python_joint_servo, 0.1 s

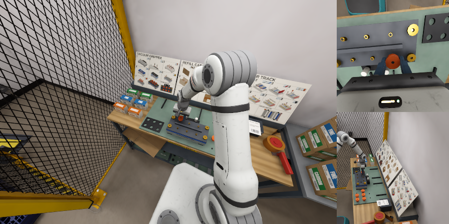R joints -39 37 110 0 33 33, 450 318 904, 0 0 -100, -10 100 0, 37. Torso joints 549. Base. Camera -9 184 1573, 55 28 -79, 46 -89 0
arm.servo_j([-0.682, 0.642, 1.923, 0.004, 0.577, 0.580])
arm.gripper.move(0.037)
torso.move(0.549)
base.move(0.000, 0.000, 0.000)

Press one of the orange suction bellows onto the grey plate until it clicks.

arm.servo_j([-0.681, 0.665, 1.922, 0.004, 0.554, 0.579])
arm.gripper.move(0.027)
